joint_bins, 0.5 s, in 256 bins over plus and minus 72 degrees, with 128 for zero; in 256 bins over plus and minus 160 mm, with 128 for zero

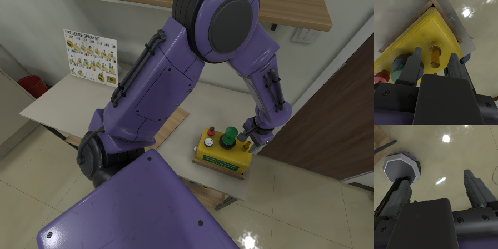R joints 153 6 -54 79 48 -96 -26, 416 -569 465, 0 0 -100, 0 -100 0, 94. L joints 139 -7 20 105 -3 -42 21, 469 94 196, 0 0 -100, -36 -93 0, 49. Torso joints 823. Base. Head 48 56. Camera 98 53 747, 37 42 -83, 74 -67 0

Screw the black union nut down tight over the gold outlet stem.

128 128 128 128 128 128 128 255 151 139 125 140 136 113 134 132 128 128 128 128 128 128
